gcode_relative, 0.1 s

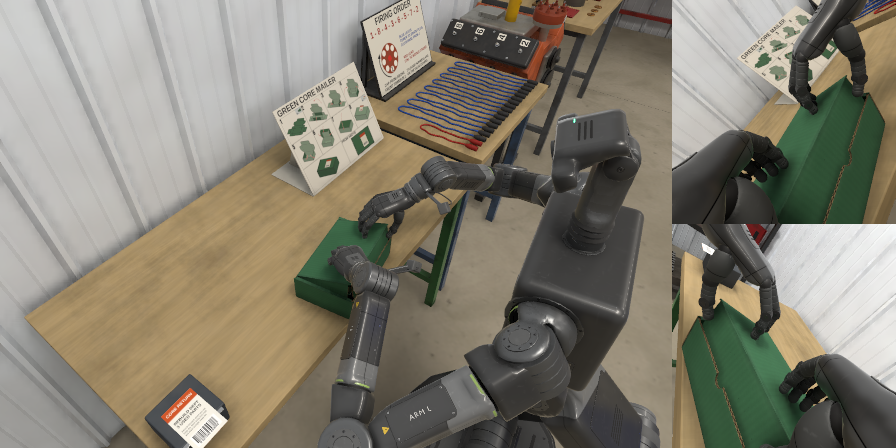R 451 -83 922, 20 20 -96, 68 68 28, 55, tips 17 13 125, 21 84 125, 4 81 125, -13 78 122, -27 80 110. L 443 73 921, 21 -17 -96, -75 60 -28, 62, tips 15 -9 124, 21 -86 125, 4 -85 125, -13 -85 122, -28 -87 109. Base. Camera 118 691 1796, 36 -61 -71, -86 -51 0

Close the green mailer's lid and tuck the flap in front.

T1 G91 G1 X-2.2 Y-0.3 Z-4.2 A-2.4 B2.1 C0.0 S53.3
T2 G91 G1 X-1.8 Y0.0 Z-4.2 A2.1 B2.4 C0.0 S58.7
